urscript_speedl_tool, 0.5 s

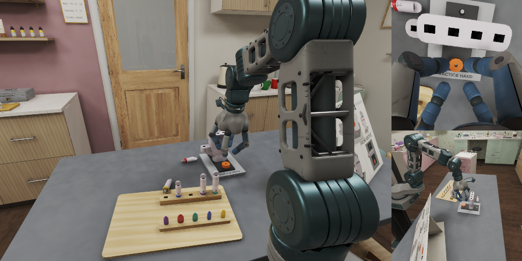R 113 357 645, -5 98 19, 93 12 -35, 36, tips 0 -28 157, 28 0 158, 0 28 157, -28 0 158. Base. Camera 1322, 0 41 91, 100 0 0

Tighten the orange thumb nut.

speedl(in_tool([-0.018, 0.013, 0.107, 0.01, -0.01, 0.01]), a=5)
rq_move(197)
set_thumb([0.000, 0.000, 0.000])
set_index([0.000, 0.000, 0.000])
set_middle([0.000, 0.000, 0.000])
set_ring([0.000, 0.000, 0.000])
set_base([0.000, 0.000, 0.000])
